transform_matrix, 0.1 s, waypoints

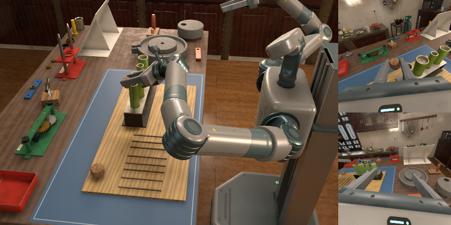R 309 -539 356, 94 14 -31, 6 -97 -24, 128. L 673 41 256, 81 -32 -49, -35 -94 4, 38. Base. Camera 335 1169 996, 12 -78 -61, -99 -14 0
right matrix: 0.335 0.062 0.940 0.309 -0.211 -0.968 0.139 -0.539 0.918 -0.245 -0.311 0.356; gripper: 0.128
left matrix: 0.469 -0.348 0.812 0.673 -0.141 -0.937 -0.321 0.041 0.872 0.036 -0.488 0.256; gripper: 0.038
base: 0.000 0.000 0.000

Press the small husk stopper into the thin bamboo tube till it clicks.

right matrix: 0.334 0.062 0.940 0.310 -0.211 -0.968 0.139 -0.539 0.919 -0.244 -0.310 0.356
left matrix: 0.469 -0.349 0.811 0.665 -0.138 -0.936 -0.323 0.004 0.872 0.040 -0.487 0.257; gripper: 0.028
base: 0.000 0.001 0.000
